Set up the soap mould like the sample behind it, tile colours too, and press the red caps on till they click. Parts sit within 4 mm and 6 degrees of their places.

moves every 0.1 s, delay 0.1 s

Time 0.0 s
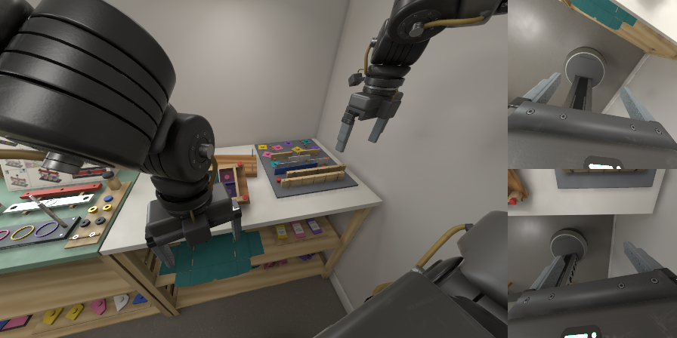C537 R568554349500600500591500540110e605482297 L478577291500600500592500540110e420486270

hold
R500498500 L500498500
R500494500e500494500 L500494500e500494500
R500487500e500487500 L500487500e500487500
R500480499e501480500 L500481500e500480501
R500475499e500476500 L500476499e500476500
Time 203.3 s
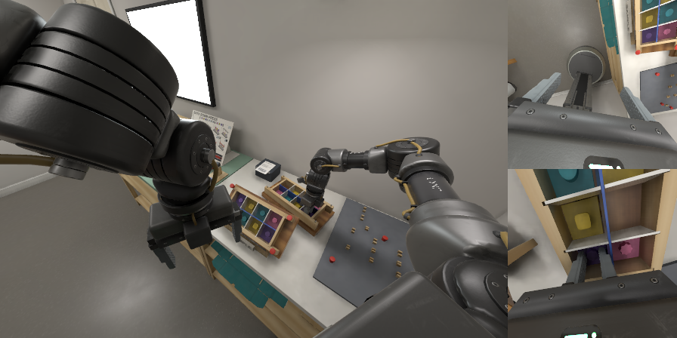C537 R563656377500600500574500567024e605559342 L478578291500600500592500540110e421487270

R516469496500499500500
R532474493500497500500
R548483490500496500500
R556491488500496500514
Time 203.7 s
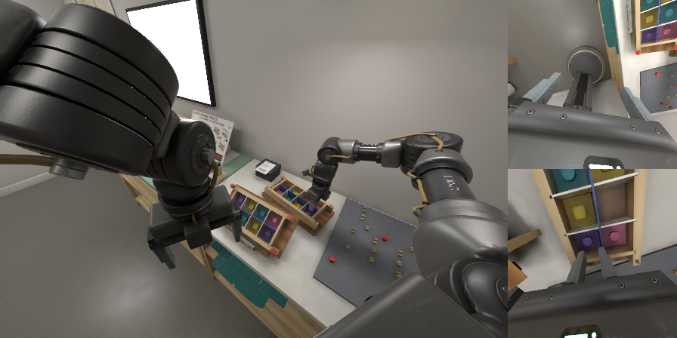C537 R574646375500600501572500569024e615555335 L478578291500600500592500540110e421487270

R559496487499497500500
R559499487499497500500
R559500487500497500500
R559500487500496500500
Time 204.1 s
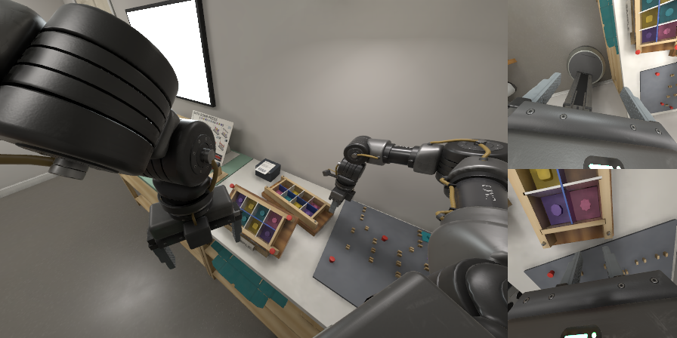C537 R593645370499600500570501572038e628555323 L478578291500600500592500540110e421487270

R560501487500496499500
R560502487500496499500
R559503487500497499500
R559503487500497500500
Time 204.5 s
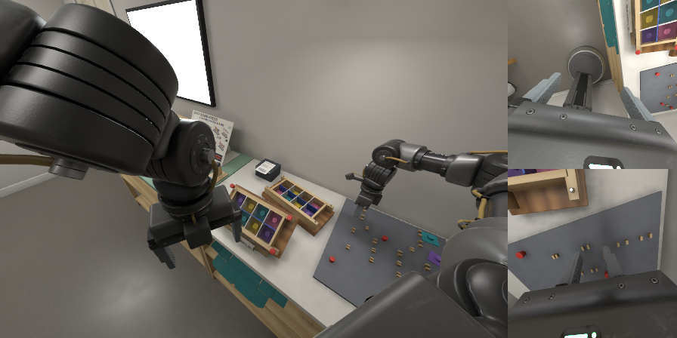C537 R619646365500600500565500576038e637556311 L478578291500600500592500540110e421487270

R559504487500497500500
R559506487500496500500
R558507487501496499500
R558507487501496499500
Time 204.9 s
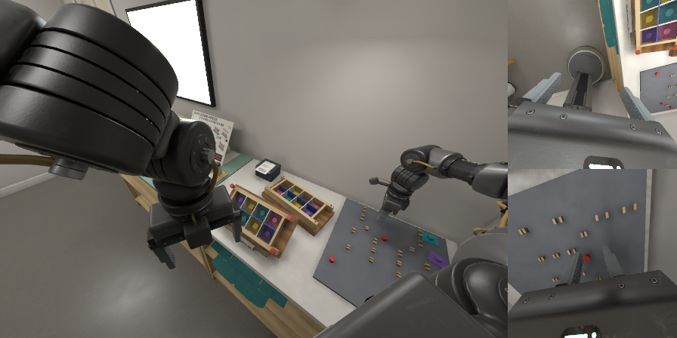C537 R639648360499600500562501578038e642557303 L478578291500600500592500540110e421487270

R559507487500497499500
R558508488500497500500
R558509488500496500500
R558511487500496500500
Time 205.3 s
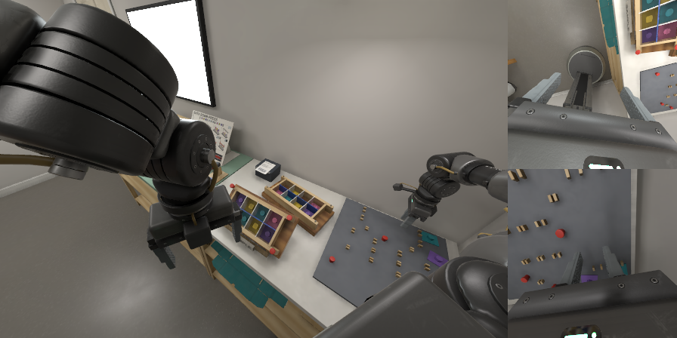C537 R664651355499600500558501581038e642558303 L478578291500600500592500540110e421487270

R558512487500497499500
R555514489501497499500e482521528
R545516492501497499500e482527522
R532517494500497499500e485532515
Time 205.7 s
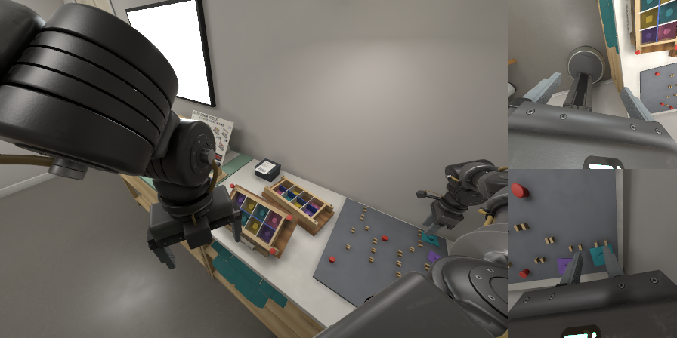C537 R685656350499600501554500584038e635566313 L478578291500600500592500540110e421487270

R516516496
R506514498
R500508499
hold
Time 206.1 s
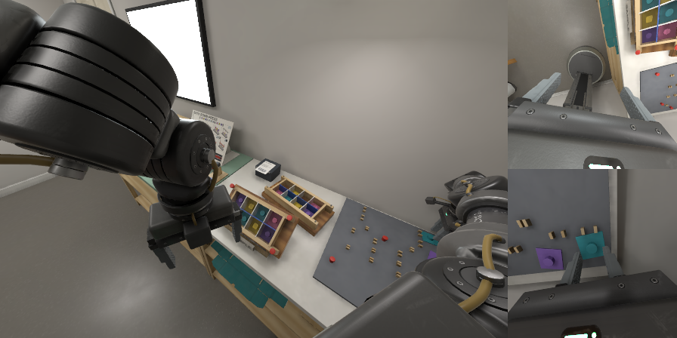C537 R689661349500600500553500585038e633573314 L478578291500600500592500540110e421487270

R500500500500500500500
hold
hold
hold
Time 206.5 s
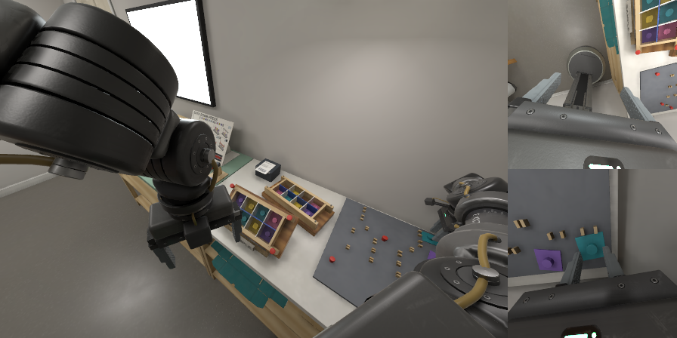C537 R689662349500600500553500585038e633573314 L478578291500600500592500540110e421487270

R498505501
R497510501
R497514502
R498513501
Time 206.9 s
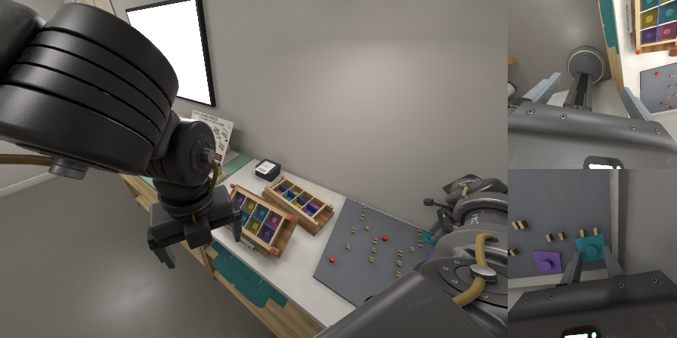C537 R688665350500600500553500585038e632575314 L478578291500600500592500540110e421487270

R499509500
hold
R500501500500500500462
hold
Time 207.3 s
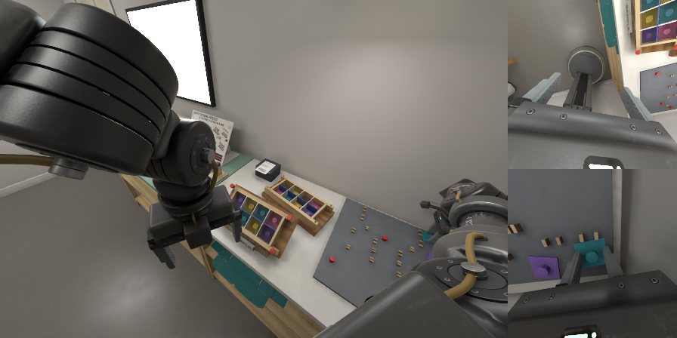C537 R688667350500600500553500585038e632577314 L478578291500600500592500540110e421487270

hold
hold
hold
hold
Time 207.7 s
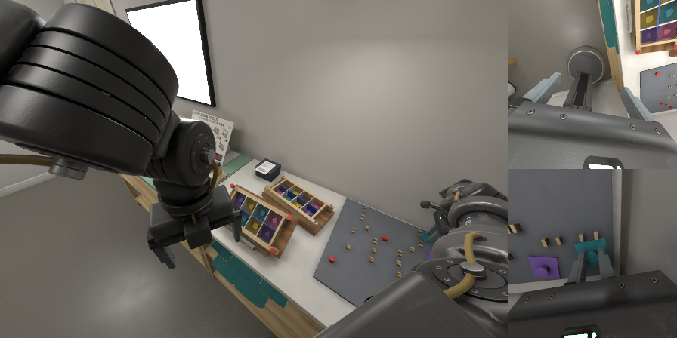C537 R688667350500600500553500585020e632577314 L478578291500600500592500540110e421487270

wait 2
R500489500
R498477501500500500500
R486468506501502500500
R468469510500503500500
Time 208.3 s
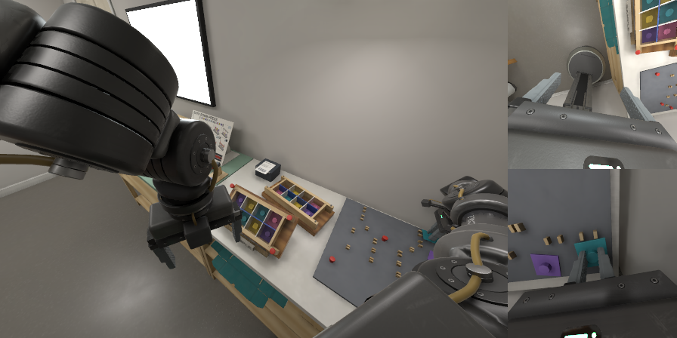C537 R688662350500600500553500585020e633570314 L478578291500600500592500540110e420487270

R453474515499503501500
R445479518499502501500
R442484521499503500500
R442487522500503500500
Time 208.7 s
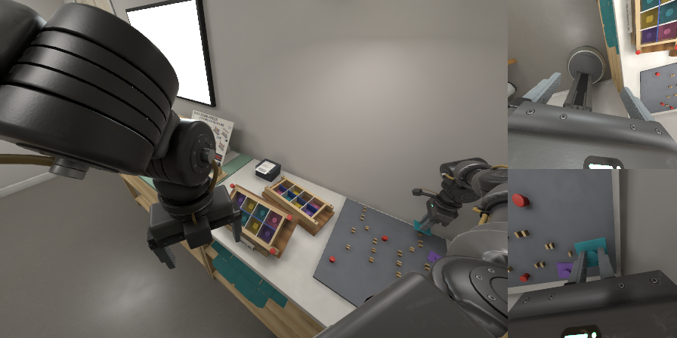C537 R671653357500600500557500582020e639559308 L478578291500600500592500540110e421487270

R441489523500503500500
R441489522500504501500
R441489523500504501500
R442491522500504500500
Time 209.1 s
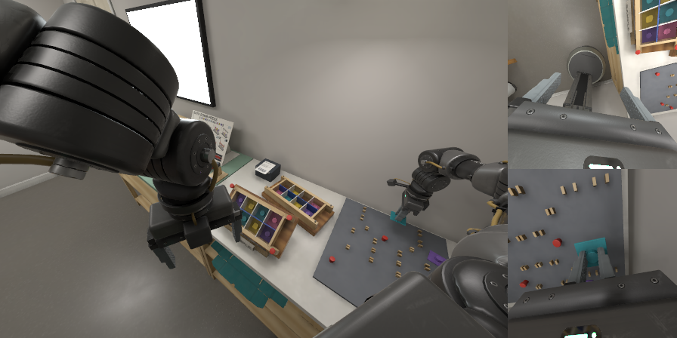C537 R648648365500600500561500580020e638558310 L478578291500600500592500540110e421487270

R441492522500503500500
R441493522500503500500
R441493522500503501500
R441494522500503501500
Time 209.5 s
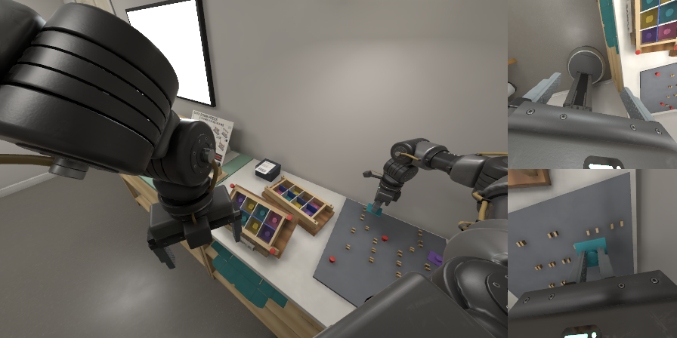C537 R624645375500600500564500576020e632558318 L478578291500600500592500540110e421487270

R441495522500504501500e475497528
R441496522500504500500e471494531
R441497522500503500500e467490532
R442498522500503500500e464489532
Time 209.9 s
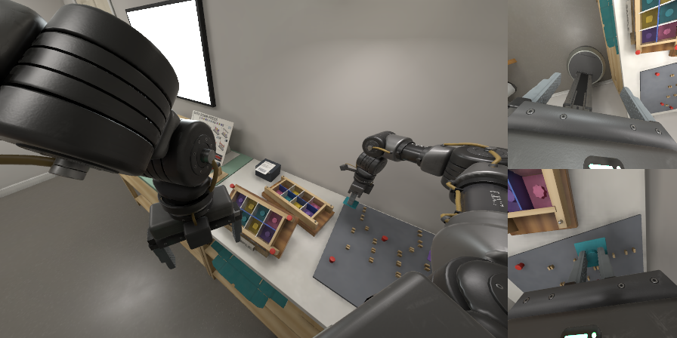C537 R601644383500600500568500573020e621556330 L478578291500600500592500540110e421487270

R442498522500503500500e462490532
R442499522500504500500e457495530
R442500522500504500500
R444504521500503500500
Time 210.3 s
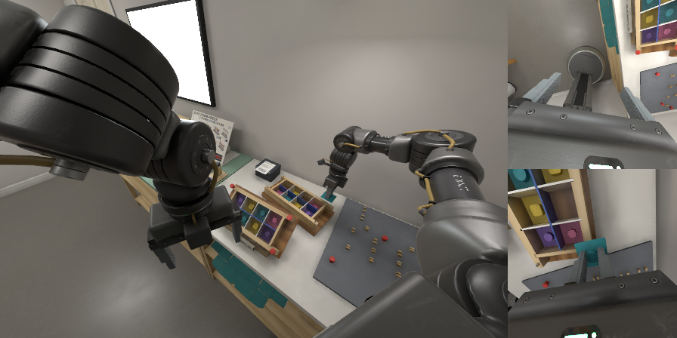C537 R582643391500600500571500570020e605554341 L478578291500600500592500540110e421487270

R454508517500503501500
R466513512
R483513506
R493511502
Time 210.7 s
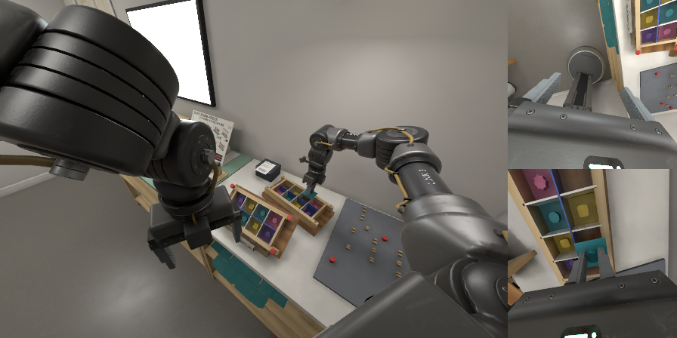C537 R565647397499600500573501568020e593557347 L478579291500600500592500540110e421487270

R500506500501500500500
hold
hold
hold
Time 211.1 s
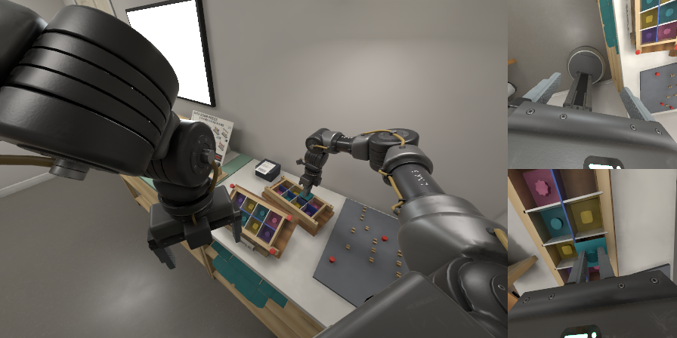C537 R565649397499600501573500568020e593558347 L478579291500600500592500540110e421487270

R500500500
R500502501
R500504501500501500500
R499505501
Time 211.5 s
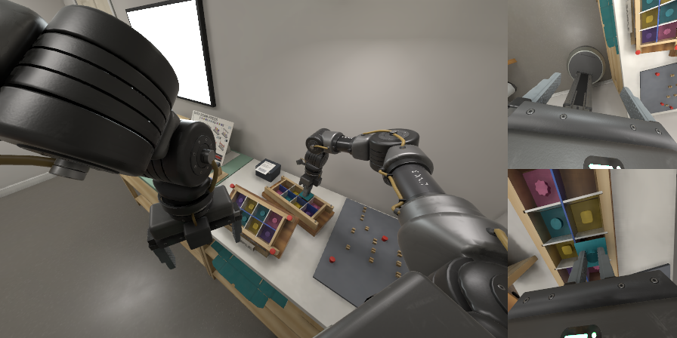C537 R565650397499600500573500568020e592558348 L478579291500600500592500540110e421487270

R499504501
R499504501
R500505500
R500506499
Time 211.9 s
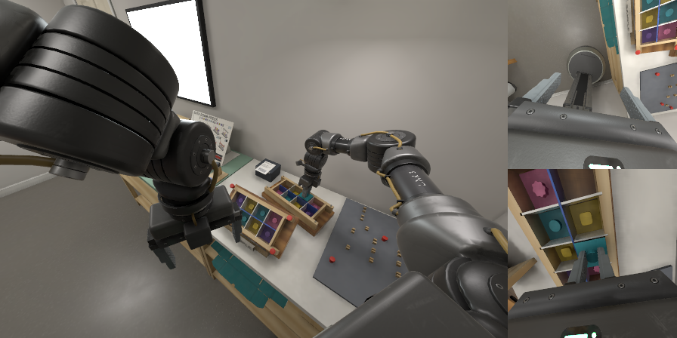C537 R564652398499600500574500567020e592559348 L478579291500600500592500540110e421487270

R500506499
R500506500
R500506500
R500506500
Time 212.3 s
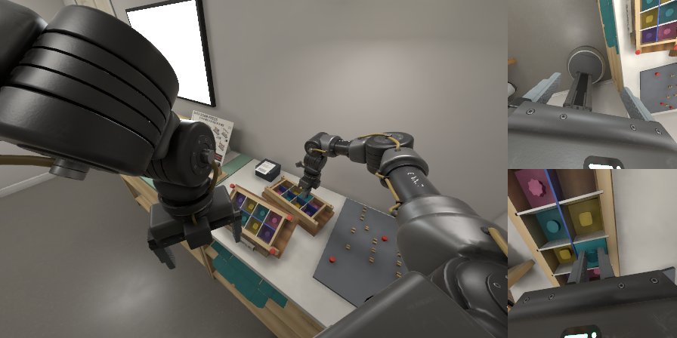C537 R565654398499600500574500567020e591561348 L478579291500600500592500540110e421487270

R500506500
R500505500
R499505500
R499506500
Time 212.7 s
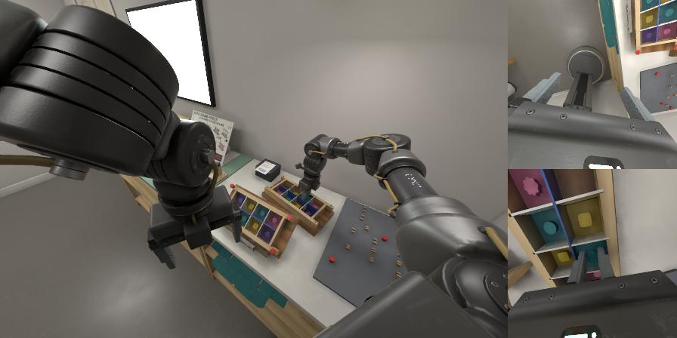C537 R565656398499600500574500567020e591562348 L478579291500600500592500540110e421487270

R500506499
R500506499
R500505500
R500506500
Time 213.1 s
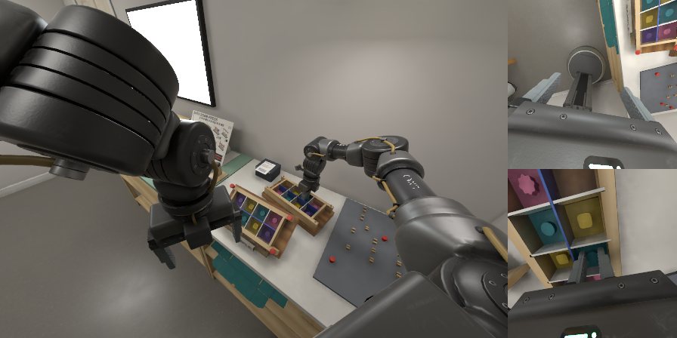C537 R564659398499600500574500567020e590564348 L478579291500600500592500540110e421487270

R500506500
R500506500
R500506500
R500506500
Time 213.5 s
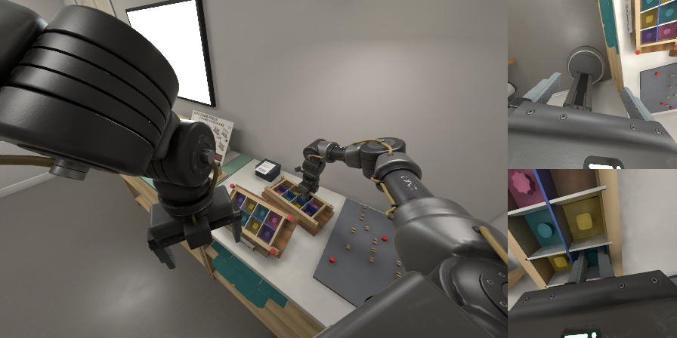C537 R564661398499600500574500567020e589565348 L478579291500600500592500540110e421487270

R500505499
R500504499
hold
R500500500
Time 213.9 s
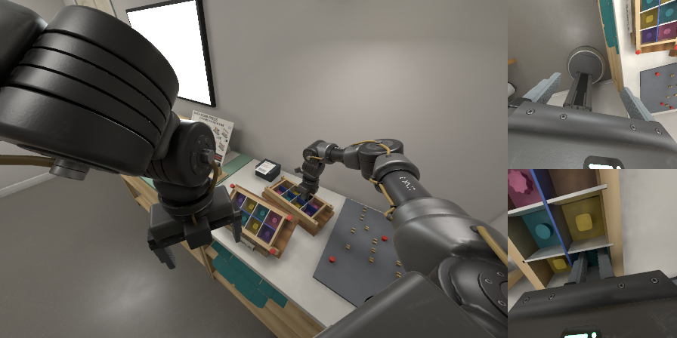C537 R565662398499600501574500567020e589566349 L478579291500600500592500540110e421487271

hold
hold
hold
hold
hold
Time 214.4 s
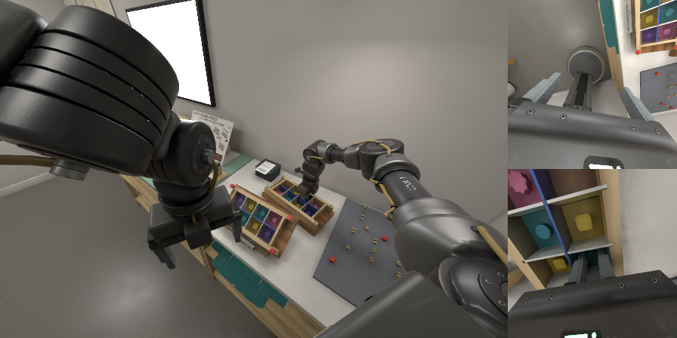C537 R564662398499600501574500567020e589565348 L478579291500600500592500540110e421487270

R500500500500500500510
R500500500500500500504
R500496500
R501489501
R500479500
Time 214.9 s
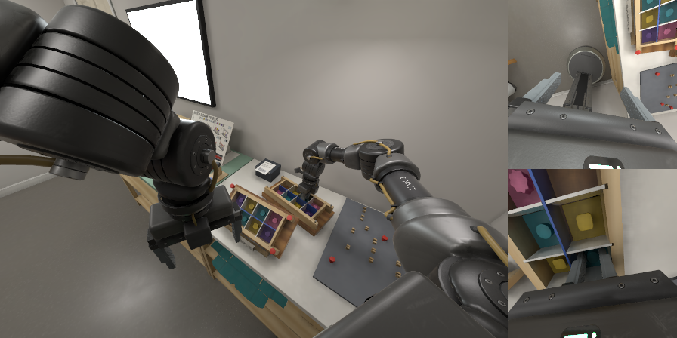C537 R565660398500600500574500567024e590565348 L478579291500600500592500540110e421487270

R500470500
R507467495
R519469489
R535477481
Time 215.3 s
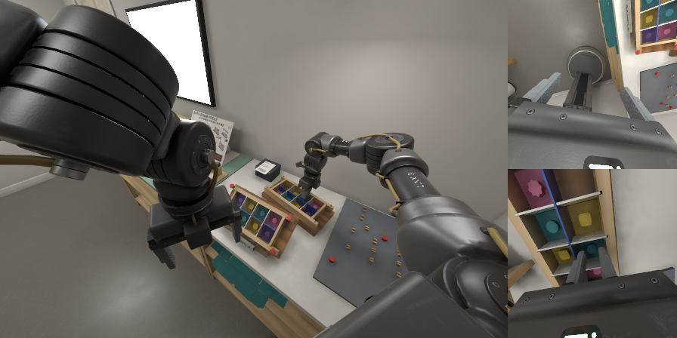C537 R566650397499600501574500567024e596558346 L478579291500600500592500540110e421487270

R545485476e543483478 Le501500500
R550492473499500500514e545487475
R550495472e543492472
R550497472e543498470
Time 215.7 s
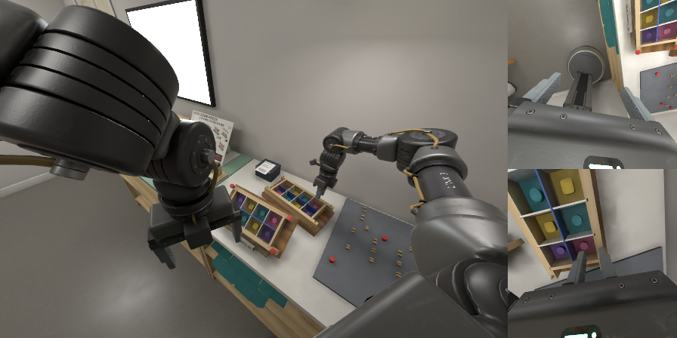C537 R582645388499600500574500567024e612554337 L478579291500600500592500540110e421487270

R550497473
R549497473
R548498474
R541498478
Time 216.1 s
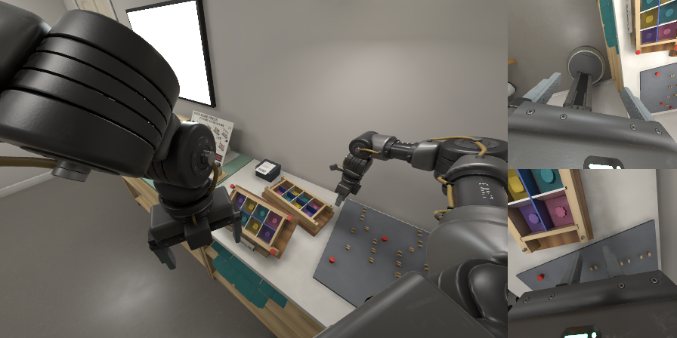C537 R602644377499600500574500567038e627554324 L478579291500600500592500540110e421487271

R531499483
R518499490
R508499495
hold
